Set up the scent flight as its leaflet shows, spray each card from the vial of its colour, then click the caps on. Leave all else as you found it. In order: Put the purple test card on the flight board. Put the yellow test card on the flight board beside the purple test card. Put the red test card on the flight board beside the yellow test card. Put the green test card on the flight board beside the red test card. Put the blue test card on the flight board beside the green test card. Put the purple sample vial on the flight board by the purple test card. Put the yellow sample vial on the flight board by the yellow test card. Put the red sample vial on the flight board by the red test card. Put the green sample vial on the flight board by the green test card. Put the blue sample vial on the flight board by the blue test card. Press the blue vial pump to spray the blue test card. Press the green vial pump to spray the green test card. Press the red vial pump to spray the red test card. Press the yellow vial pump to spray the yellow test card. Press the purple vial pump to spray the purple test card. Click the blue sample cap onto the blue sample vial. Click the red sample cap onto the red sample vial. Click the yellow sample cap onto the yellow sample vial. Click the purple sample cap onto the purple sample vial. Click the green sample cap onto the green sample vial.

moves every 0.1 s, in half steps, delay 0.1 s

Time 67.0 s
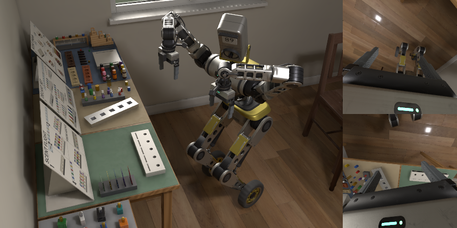C536 R498737656500600500561500420110e501697727 L558753598500600500439500579110e630701591

hold
R500496500 L500496500
R500488500e500488500 L500488500e500488500
R500476500e500474500 L500476500e500474500
R500464500e500462500 L500464500e500462500
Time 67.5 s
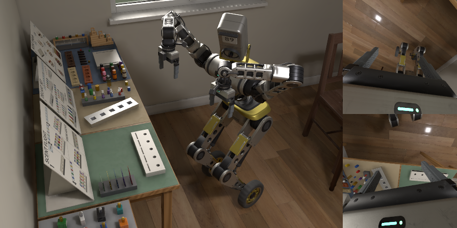C536 R498735656500600500561500420110e501696726 L558751598500600500439500579110e630701591

R500456500e500458500 L500456500e500458500
R500446500e502456499 L500446500e499454503
R500450500e502456499 L500450500e499456503
R500458500e500458500 L500456500e500458500
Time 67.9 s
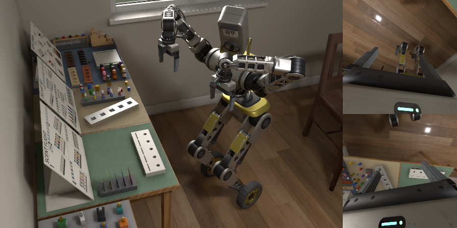C536 R498725656500600500561500420110e501687726 L558741598500600500439500579110e630692591

R500460500e500458500 L500460500e500458500
R500458500e500458500 L500458500e500458500
R500456500e500458500 L500458500e500458500
R500456500e500458500 L500458500e500458500
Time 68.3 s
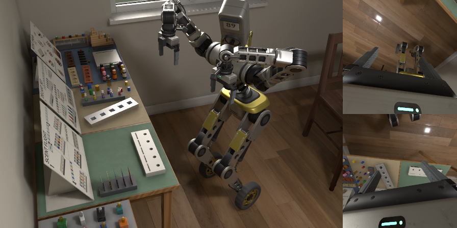C536 R498716656500600500561500420110e502678726 L558732598500600500439500580110e630683591

R500460500e500458500 L500460500e500458500
R500462500e500458500 L500460500e500458500
R500458500e500458500 L500458500e500458500
R500458500e500458500 L500458500e500458500
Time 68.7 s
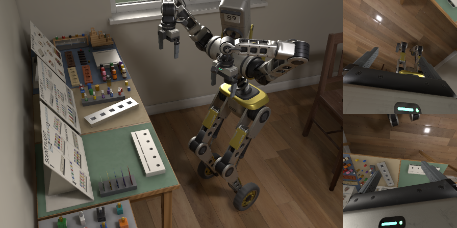C536 R498706656500600500561500420110e502667726 L558722598500600500439500579110e630671591

R500460500e500458500 L500458500e500458500
R500460500e500458500 L500458500e500458500
R500458500e500458500 L500460500e500458500
R500462500e498460501 L500462500e499460498
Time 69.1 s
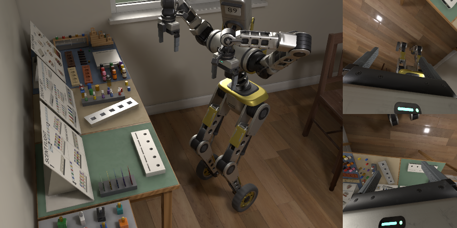C536 R498697656500600500561500420110e502658726 L558713598500600500439500579110e630662591

R500470500e496462502 L500470500e500462496
R500482500e496472502 L500482500e500474496
L500494500
hold
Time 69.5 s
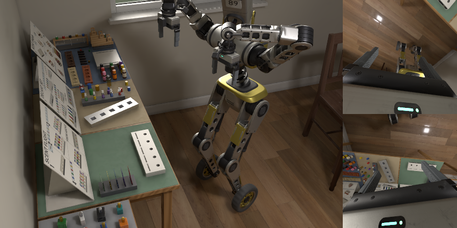C536 R498693656500600500561500420110e501652727 L558709598500600500439500579110e630657591

hold
hold
hold
R500498500 E496501
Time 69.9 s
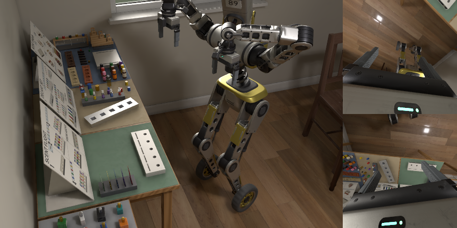C536 R498693656500600500561500420110e501652727 L558709598500600500439500579110e630657591

E479503
E450507
E415512
E385516
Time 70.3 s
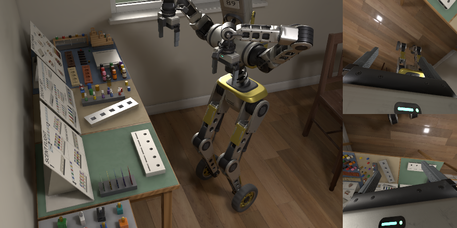C536 R498693656500600500561500420110e501652727 L558708598500600500439500579110e630657591

E366519
E361520
E370518
E392515
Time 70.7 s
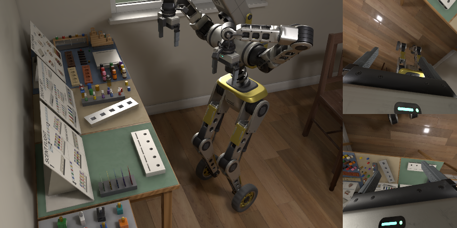C536 R498693656500600500561500420110e501652727 L558708598500600500439500579110e630657591

E426510
hold
hold
hold
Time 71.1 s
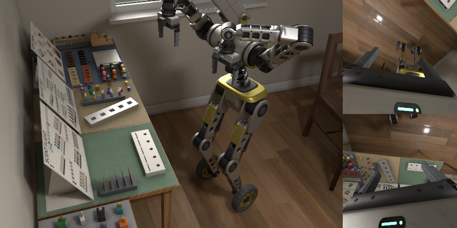C536 R498693656500600500561500420110e501652727 L558708598500600500439500579110e630657591

hold
hold
hold
hold
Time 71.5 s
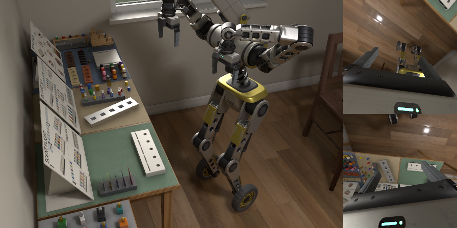C536 R498693656500600500561500420110e501652727 L558708598500600500439500579110e630657591

B501500502
B504500510
B509500520
B514500531
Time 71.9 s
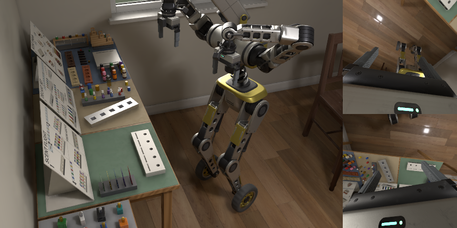C536 R498692654500600500562500422110e500652725 L559708597500600500438500578110e631657591

R499500496 B518501541
L500500498 B522501551
L502500499 B525501559
R501502498 B529502566
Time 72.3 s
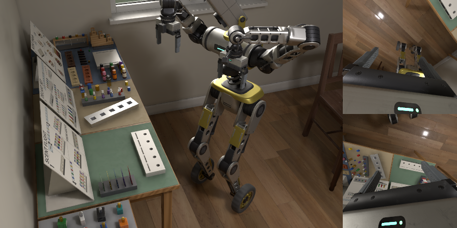C536 R497692636500600500572500430110e492652710 L566708588500600500428500570110e637657591

B531502572
B533502577
B534503580
L502500501 B535503581
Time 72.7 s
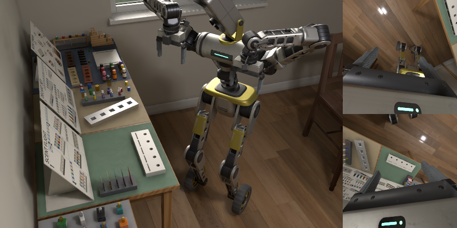C536 R502693608500600500585500448110e481652679 L580708575500600500415500552110e648657594

B535503581
B534502580
R502498501 B533502577
B531502572
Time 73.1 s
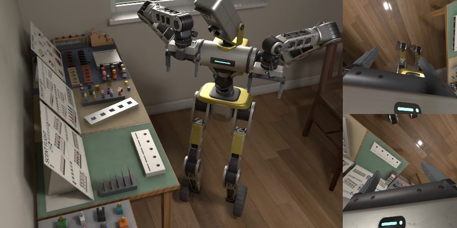C536 R516693575500600500596500472110e477652634 L600709565500600500404500528110e662657602

B528502566
B525502559
B522501551
R498500501 B518501542
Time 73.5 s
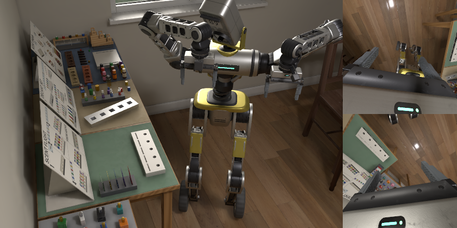C536 R529692558500600500599500488110e480652612 L613709561500600500401500512110e667657607

B514500532
L498500501 B509500521
B504500510
R497500502 L497498499 B502500504
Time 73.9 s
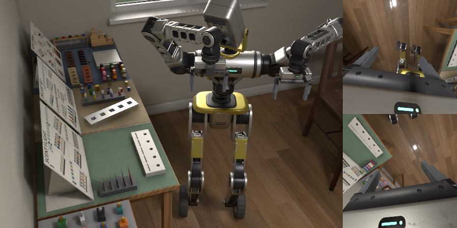C536 R537693549500600500600500496110e484652598 L620709560500600500400500503110e671657611

B502500505
B502500505
hold
hold
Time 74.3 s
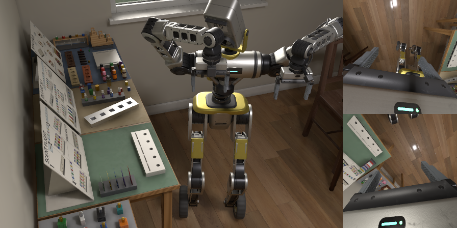C536 R537693549500600500600500498110e484652596 L621708559500600500400500502110e671657611

hold
R478520494500506500460
R458540487500514500460
R440556484500536500460
